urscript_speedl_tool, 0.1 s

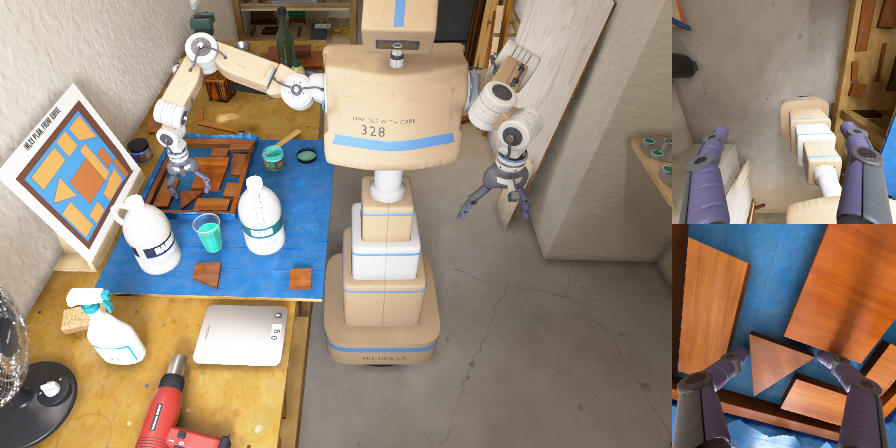R -504 1025 1141, 0 100 0, 96 0 28, 80, tips 0 -50 146, 0 47 147. L 347 772 766, 0 100 0, -100 0 2, 126, tips 0 75 146, 0 -74 147. Base. Camera 1056, -2 72 69, 100 3 0

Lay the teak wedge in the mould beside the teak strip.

speedl(in_tool([-0.005, 0.006, -0.013, 0.00, 0.00, 0.00]), a=5) # right
rq_move(92) # right
set_thumb([0.000, 0.000, 0.000]) # right
set_index([0.000, 0.000, 0.000]) # right
speedl(in_tool([0.000, 0.000, 0.000, 0.00, 0.00, 0.00]), a=5) # left
rq_move(0) # left
set_thumb([0.000, 0.000, 0.000]) # left
set_index([0.000, 0.000, 0.000]) # left
set_base([0.000, 0.000, 0.00])
